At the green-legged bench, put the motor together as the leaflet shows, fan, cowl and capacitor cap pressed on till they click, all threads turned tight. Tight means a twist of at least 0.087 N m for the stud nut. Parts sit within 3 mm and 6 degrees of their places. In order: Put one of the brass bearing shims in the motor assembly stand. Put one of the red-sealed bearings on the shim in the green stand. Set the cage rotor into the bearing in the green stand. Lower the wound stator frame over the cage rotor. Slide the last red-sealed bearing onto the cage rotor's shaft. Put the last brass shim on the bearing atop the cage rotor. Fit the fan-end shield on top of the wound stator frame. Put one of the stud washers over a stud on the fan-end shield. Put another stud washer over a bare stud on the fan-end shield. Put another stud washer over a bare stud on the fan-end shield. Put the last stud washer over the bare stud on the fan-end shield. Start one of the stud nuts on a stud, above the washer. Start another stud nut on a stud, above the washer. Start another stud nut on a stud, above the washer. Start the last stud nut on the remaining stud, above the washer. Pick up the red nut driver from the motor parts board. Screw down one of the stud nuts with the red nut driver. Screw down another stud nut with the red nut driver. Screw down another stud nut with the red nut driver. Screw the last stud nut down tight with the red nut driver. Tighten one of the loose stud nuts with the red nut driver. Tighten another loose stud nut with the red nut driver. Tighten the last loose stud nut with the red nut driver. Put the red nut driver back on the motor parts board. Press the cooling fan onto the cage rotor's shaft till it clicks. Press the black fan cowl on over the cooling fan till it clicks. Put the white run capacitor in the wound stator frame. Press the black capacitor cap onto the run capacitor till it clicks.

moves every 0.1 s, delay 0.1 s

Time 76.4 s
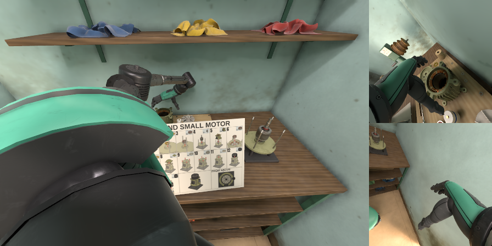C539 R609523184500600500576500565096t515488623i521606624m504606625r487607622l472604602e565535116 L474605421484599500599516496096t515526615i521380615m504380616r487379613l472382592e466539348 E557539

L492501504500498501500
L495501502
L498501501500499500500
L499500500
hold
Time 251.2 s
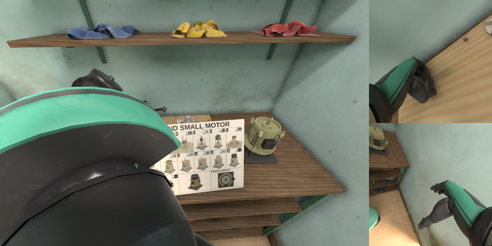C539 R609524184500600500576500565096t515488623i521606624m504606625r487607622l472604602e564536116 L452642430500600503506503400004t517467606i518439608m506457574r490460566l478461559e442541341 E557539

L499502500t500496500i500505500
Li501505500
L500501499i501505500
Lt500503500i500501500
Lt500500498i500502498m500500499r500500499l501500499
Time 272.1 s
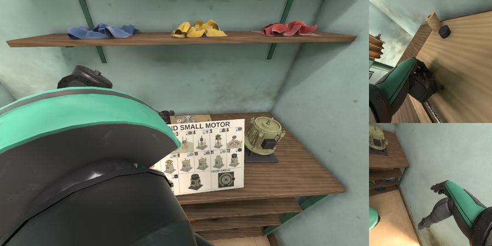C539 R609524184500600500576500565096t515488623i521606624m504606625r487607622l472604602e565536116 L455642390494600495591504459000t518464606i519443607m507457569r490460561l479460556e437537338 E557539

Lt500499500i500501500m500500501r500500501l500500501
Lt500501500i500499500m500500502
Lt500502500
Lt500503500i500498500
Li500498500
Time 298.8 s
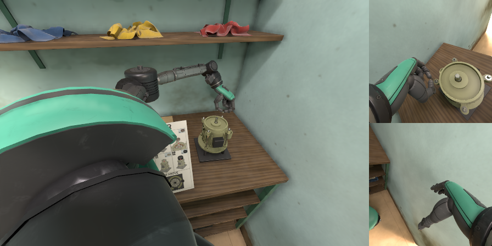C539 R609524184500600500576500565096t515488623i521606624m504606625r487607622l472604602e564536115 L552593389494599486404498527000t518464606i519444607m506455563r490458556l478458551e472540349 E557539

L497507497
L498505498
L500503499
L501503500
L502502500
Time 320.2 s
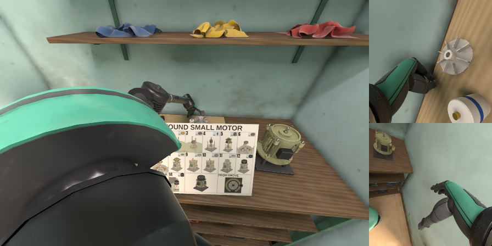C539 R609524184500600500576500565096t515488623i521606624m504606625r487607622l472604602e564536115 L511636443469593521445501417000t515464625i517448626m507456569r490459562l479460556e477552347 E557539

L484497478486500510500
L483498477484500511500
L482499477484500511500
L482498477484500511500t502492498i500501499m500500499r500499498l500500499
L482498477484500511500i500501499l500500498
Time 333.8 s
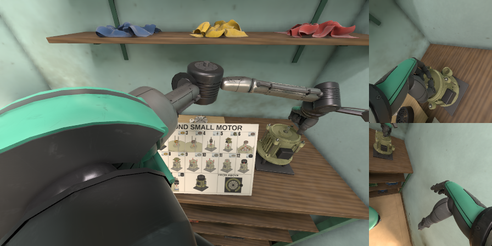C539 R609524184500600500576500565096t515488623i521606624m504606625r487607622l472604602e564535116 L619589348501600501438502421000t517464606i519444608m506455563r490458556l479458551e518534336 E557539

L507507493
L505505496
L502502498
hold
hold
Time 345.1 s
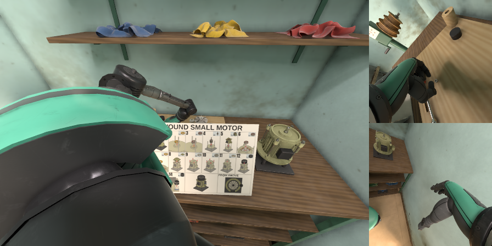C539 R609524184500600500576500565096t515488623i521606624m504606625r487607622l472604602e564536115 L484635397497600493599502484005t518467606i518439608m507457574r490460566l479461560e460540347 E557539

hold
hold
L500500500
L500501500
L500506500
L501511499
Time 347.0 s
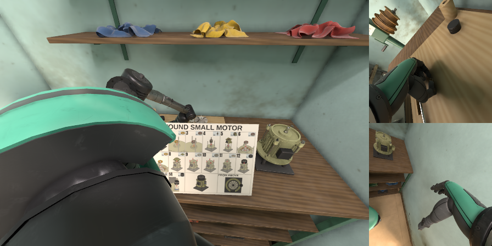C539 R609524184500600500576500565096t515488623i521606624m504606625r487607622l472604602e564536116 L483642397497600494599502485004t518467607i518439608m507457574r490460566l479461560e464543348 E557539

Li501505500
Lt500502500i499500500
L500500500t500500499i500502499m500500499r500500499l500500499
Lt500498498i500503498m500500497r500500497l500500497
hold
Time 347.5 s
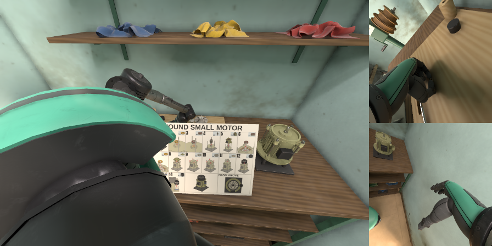C539 R609524184500600500576500565096t515488623i521606624m504606625r487607622l472604602e564536116 L483642396497600493599501485001t518465606i518443608m507457574r490460566l479461560e463542348 E557539

Li501504499m500500497r500500497
L500499500m500500497r500500497l500500498
L500494500t501497499m500500497r500500497l500500498
L502487501t501496499i501504498m500500497r500500497l501499498
L506479503500501500500t501495498m500500497r500500497l501499498
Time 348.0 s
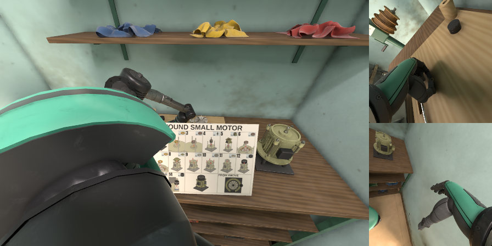C539 R609524184500600500576500565096t515488623i521606624m504606625r487607622l472604602e564536115 L483641396497600493599502485000t518465606i519444608m507456569r490460561l479461555e463542348 E557539

L514474505500503500500
L526473508500505500500i500504498m500500497r500499497l500500498
L539473509500507501500
L547474505500509501500m500500497l500500498
L550474499500510500500
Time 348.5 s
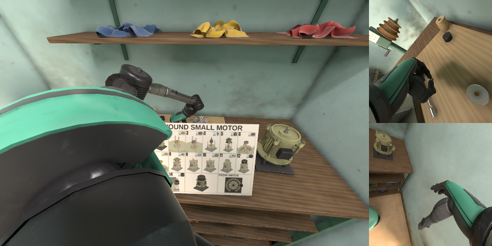C539 R609524184500600500576500565096t515488623i521606624m504606625r487607622l472604602e565536116 L493629399497600493598502479000t518465606i519444608m507456565r490459558l479460553e465539348 E557539

L550474493500510500500m500499498r499499499l500499499
L550473489501510500500
L549474485501510500500
L548474482500510500500m500499500r500499499l500499499
L547474480500510500500
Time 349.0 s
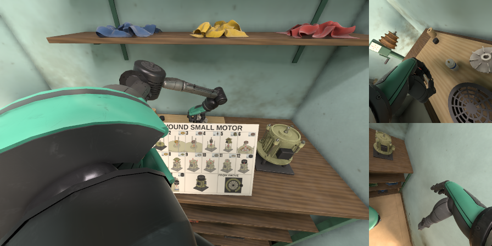C539 R609524184500600500576500565096t515488623i521606624m504606625r487607622l472604602e564536115 L521615395495600494592502460000t518465606i519444608m507455563r490458557l478459551e476536349 E557539

L547474480500510500500e525489498
L547475479500510500500
L547474479500510500500
L546476479500509500500
L546475479500509500500
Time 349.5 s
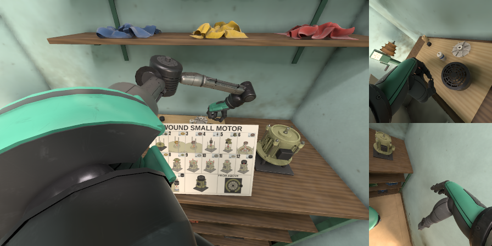C539 R609525184500600500576500565096t515488623i521606624m504606625r487607622l472604602e564536115 L545602384494600495583502445000t518465606i519444608m507455563r490457556l478458551e489533348 E557539

Re501500500 L547475478500510500500e533489490
L547475478500510500500
L546475476500509500500
L545475475500508500500
L544477472500508499500
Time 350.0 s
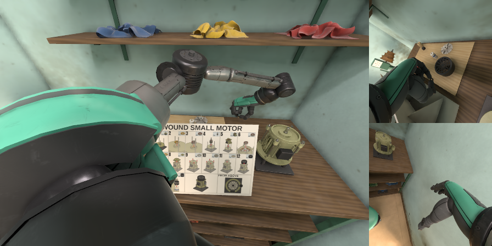C539 R609525184500600500576500565096t515488623i521606624m504606625r487607622l472604602e564536115 L568589373493600496573502432000t518465606i519444608m507455563r490457556l478458551e506528343 E557539

L543480470500507499500
L541487467500505500500e537494474
L538497465500503500500
L532508467501502500500
L525516471500502500500
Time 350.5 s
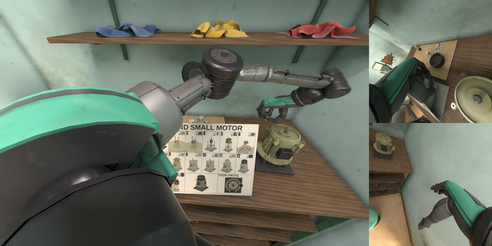C539 R609524184500600500576500565096t515488623i521606624m504606625r487607622l472604602e564536115 L589583356493600497567502425000t518465606i519444608m507455563r490457556l478458551e524525331 E557539

L518518477
L514517481
L510513486
L507509489
L504506493
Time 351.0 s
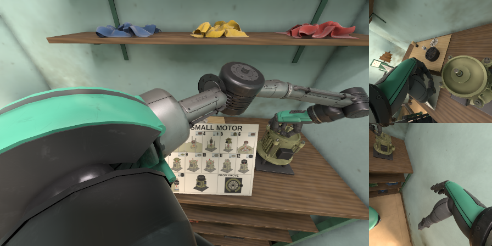C539 R609524184500600500576500565096t515488623i521606624m504606625r487607622l472604602e564536115 L597590346493600497566502424000t518465606i519444608m507455563r490457556l478458551e533531322 E557539

L503504495
hold
hold
hold
L500500500502500497500
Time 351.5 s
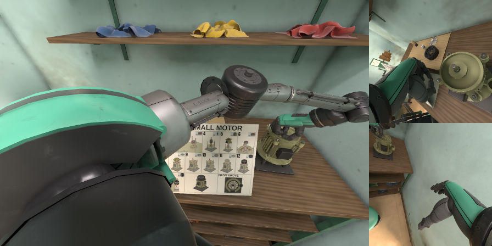C539 R609524184500600500576500565096t515488623i521606624m504606625r487607622l472604602e564536115 L598592344493600497566502425000t518465606i519444608m507455563r490457556l478458551e535532320 E557539

L499500500503500494500
L499500500503500492500
L498500500502500493500
L499500500501500495500
hold
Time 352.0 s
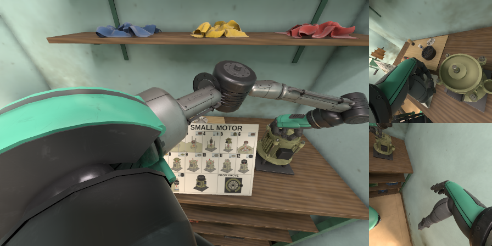C539 R609524184500600500576500565096t515488623i521606624m504606625r487607622l472604602e564536115 L599592344503600501566499424000t518465606i519444608m507455563r490457556l478458551e531531325 E557539

hold
hold
L502502500
L503505501
L504506502
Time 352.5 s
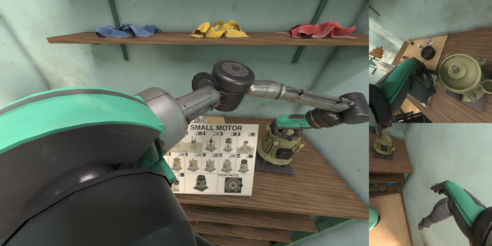C539 R609524184500600500576500565096t515488623i521606624m504606625r487607622l472604602e564536115 L599593345504600501566498425000t518465606i519444608m507455563r490457556l478458551e530531326 E557539

L504505502
L504503501t500496498i501505497r500499500
L502503501
L500503500
L499503500
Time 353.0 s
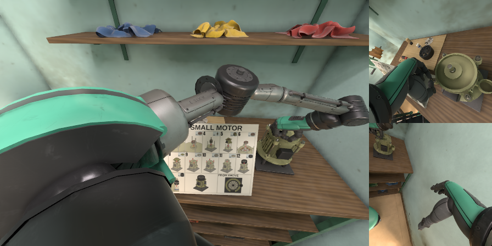C539 R609524184500600500576500565096t515488623i521606624m504606625r487607622l472604602e564536115 L601595345504600501566498425000t518465606i519444608m507455563r490457556l478458551e532533324 E557539

L498502500
L498502500
L498502500
hold
L499501500
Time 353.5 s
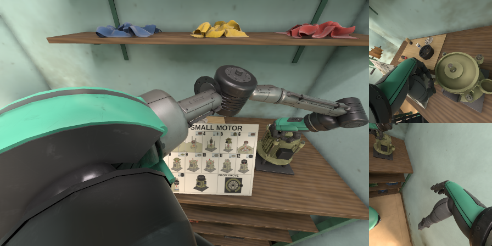C539 R609524184500600500576500565096t515488623i521606624m504606625r487607622l472604602e564536115 L600596345504600501566498425000t517465606i519444608m507455563r490457556l478458551e531533324 E557539

L498502500
hold
L499501501
L500501500
L500502500
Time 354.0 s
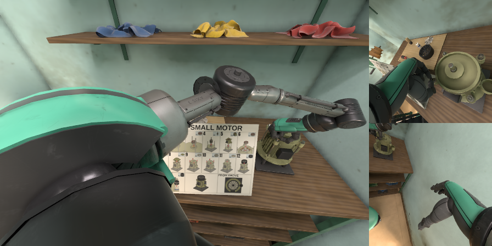C539 R609524184500600500576500565096t515488623i521606624m504606625r487607622l472604602e564536115 L599597345504600501566498425000t517465606i519444608m507455563r490457556l478458551e531534325 E557539

L500502500e501497499
L500502500
hold
L501501500
Lt501497499i501503498l500500501
L501502500500501500500t501498500m500501502r500501502l501501502
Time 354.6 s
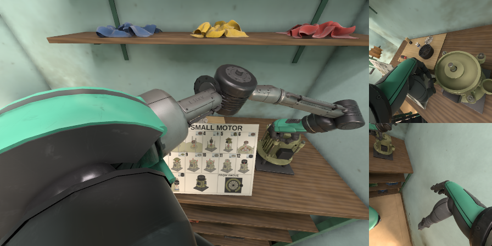C539 R609524184500600500576500565096t515488623i521606624m504606625r487607622l472604602e564536115 L600598345504600501566498425000t517464606i519444608m507455563r490457556l478458551e531533324 E557539

L501502500500508500500t501497499
L500502500500515501500i501504498
L500502501500519501500t500497499i500505498
L500502501499520500500t500496499m500500499r500500499l500499499
L500502501499521500500
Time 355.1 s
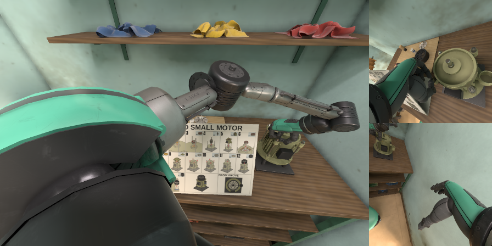C539 R609524184500600500576500565096t515488623i521606624m504606625r487607622l472604602e564536116 L600598346503600501552499415000t518464606i519444607m507456565r490458558l479459553e528532328 E557539

L500502500500519500500m500499498r500499498
L500502500500512500500i501505497l500500499
hold
hold
L501500500
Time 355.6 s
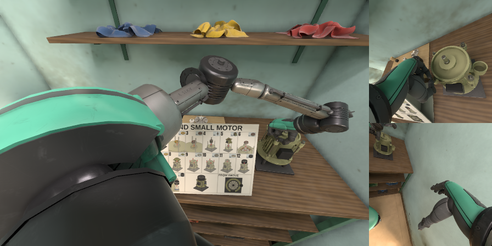C539 R609524184500600500576500565096t515488623i521606624m504606625r487607622l472604602e564536115 L600598346504600500530498405000t518464606i519444607m507455563r490457556l478458551e523530333 E557539

hold
hold
L500500500
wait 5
Lt500498499i500502499
Lt500501500i500499500
hold
Lt500502500i500498500
Lt500503500i500497500
Li499496500m500501503r500502502l500501502
Lm500502507r500503504l500501503
Lm500502507r500502507l501503504
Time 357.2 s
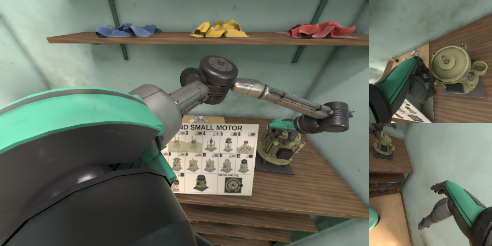C539 R609524184500600500576500565096t515488623i521606624m504606625r487607622l472604602e564536115 L600598346504600499530498405004t518467606i518441607m507455563r490457556l478459551e523530332 E557539

Lm500501507l501501505
Lm499500505r500500503
L500498500m499499503r500500502l500500503
L500495500m500499502r500500502
L500492500500501500500l500500502
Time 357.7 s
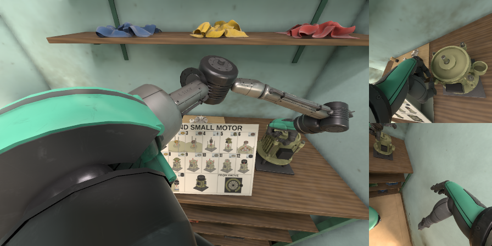C539 R609524184500600500576500565096t515488623i521606624m504606625r487607622l472604602e564536115 L600598346504600500530498405005t518467606i518439608m506457573r490460563l479460557e523530332 E557539

L500490500m500500501r500500502
L500490500
L500490500
L500493500
hold
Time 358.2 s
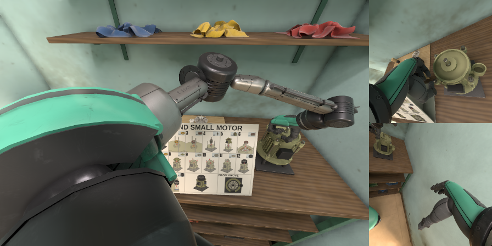C539 R609524184500600500576500565096t515488623i521606624m504606625r487607622l472604602e564536115 L600593346504600499529498404005t518468606i518438608m506457574r490460566l478461559e522528333 E557539

hold
L499498500
L497492503500499500500
L493484506500498500500
L488475511500497501500
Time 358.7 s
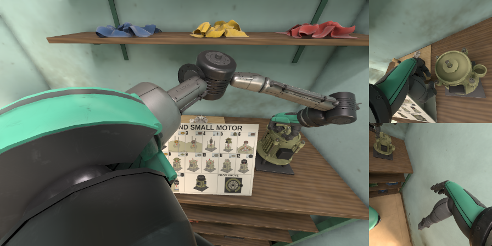C539 R609524184500600500576500565096t515488623i521606624m504606625r487607622l472604602e564536115 L599591346504600499529498404005t518468606i518438608m506457574r490460566l478461559e521527333 E557539

L483470516500496501500
L474472524500493501500e478485512
L464480531500491501500e471489516
L457492535500489501500e468494517
L455504536500489501500
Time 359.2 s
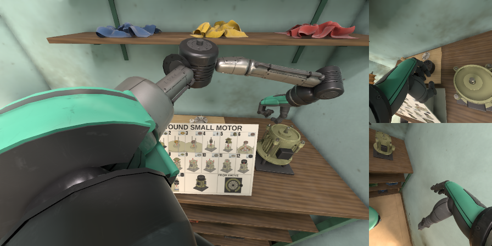C539 R609524184500600500576500565096t515488623i521606624m504606625r487607622l472604602e564536116 L586578358503600500540499408005t518468606i518438608m506457574r490460566l478461559e512522339 E557539

L454512534500488502500
L453516533500488502500
L452517530500488502500
L451518528499488501500e466508510
L450518526499488501500e466505507
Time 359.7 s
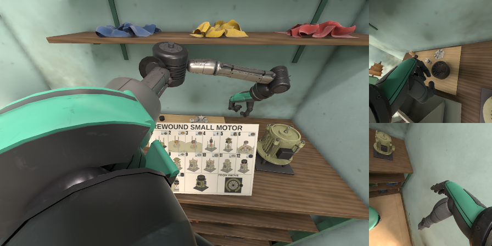C539 R609524184500600500576500565096t515488623i521606624m504606625r487607622l472604602e564535115 L564584373501600500556500417005t518468606i518438608m506457574r490460566l478461559e494524346 E557539

Re500500500 L450518524500487502500
L449520521500487502500
L449516520499487501500
L447520517499487501500
L446519515499487502500
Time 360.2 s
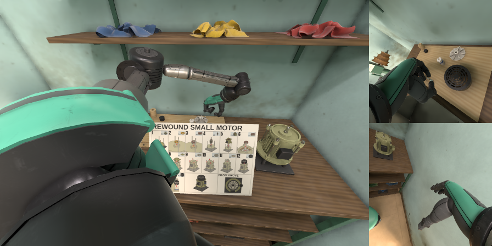C539 R609524184500600500576500565096t515488623i521606624m504606625r487607622l472604602e564535115 L539594385499600499573500432005t518468606i518438608m506457574r490460566l478461559e477528349 E557539

L445519512499487502500
L445519510499487501500
L445520506500487501500
L445520503499487502500
L445519501499487502500
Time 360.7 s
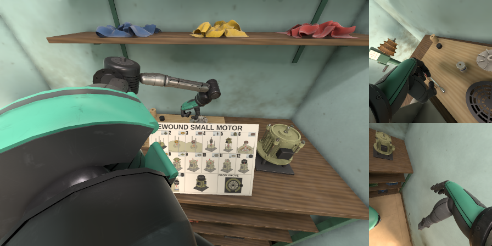C539 R609524184500600500576500565096t515488623i521606624m504606625r487607622l472604602e564535115 L511604390498600497587500451005t518468606i518438608m506457574r490460566l478461559e459533347 E557539

L445519499499487501500
L445519496499487501500
L445518493499487501500
L445518490499487501500
L446518488499488501500
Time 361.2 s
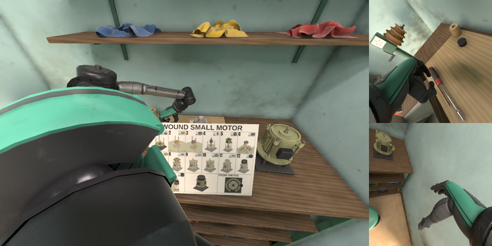C539 R609524184500600500576500565096t515488623i521606624m504606625r487607622l472604602e564535115 L479615389497600494597502474005t518468606i518438608m506457574r490460566l478461559e442536341 E557539

L447518486499488501500e471505479
L450519485499488501500e473506479
L456520484499490500500
L463521486499491500500
L471522488499493501500
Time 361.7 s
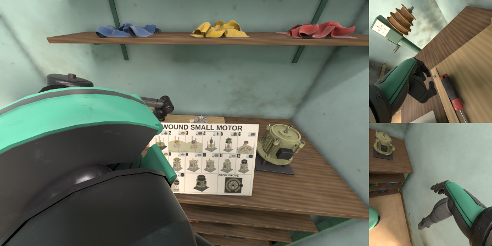C539 R609524184500600500576500565096t515488623i521606624m504606625r487607622l472604602e564535115 L454625381498600492600502493005t518468606i518438608m506457574r490460566l478461559e428539331 E557539

L479521491499495501500
L485517493500497500500
L489513495500498500500
L493508497500498500500
L496505498e503495504
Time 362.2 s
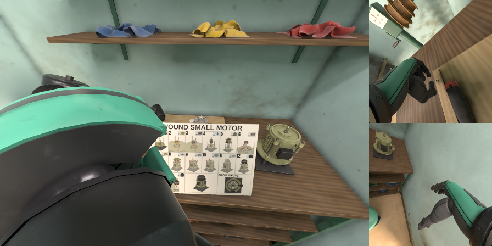C539 R609524184500600500576500565096t515488623i521606624m504606625r487607622l472604602e564535115 L445634377497600491600503501005t518468606i518438608m506457574r490460566l478461559e425539329 E557539

Le503496503
hold
hold
hold
L500503500502496500500
L500505500504491500500
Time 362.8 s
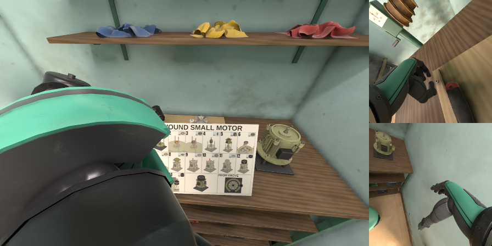C539 R609524184500600500576500565096t515488623i521606624m504606625r487607622l472604602e564536115 L444635377498600491600503501005t518468606i518438608m506457574r490460566l478461559e426538330 E557539

L501507501506489500500
L501507501506489500500
L501510500505492500500
L500513499503494500500e510497510
L500512499e511498509
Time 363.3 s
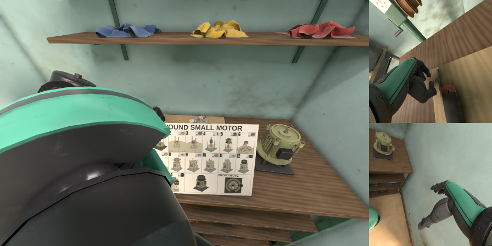C539 R609524184500600500576500565096t515488623i521606624m504606625r487607622l472604602e564536115 L445639378498600500598502518005t518468606i518438608m506457574r490460566l478461559e429538332 E557539

L500509500e508499507
L501505501500500500500
L500503499
L500501499
hold
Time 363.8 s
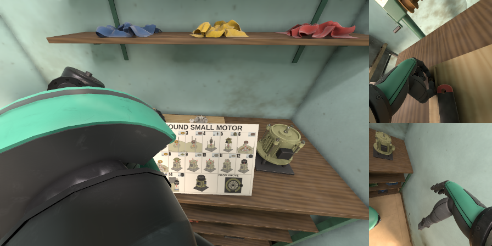C539 R609524184500600500576500565096t515488623i521606624m504606625r487607622l472604602e564535115 L445643378498600501598502520005t518467606i518439607m506457574r490460566l478461559e432537335 E557539

Lt499500501i500500501
hold
Lt499498501i500502501
L500500500t499496500i500505500
L500499500500500500500
Lt500497500i501505500
Lt500501500i500501500
Lt501500499i501502499r500500499
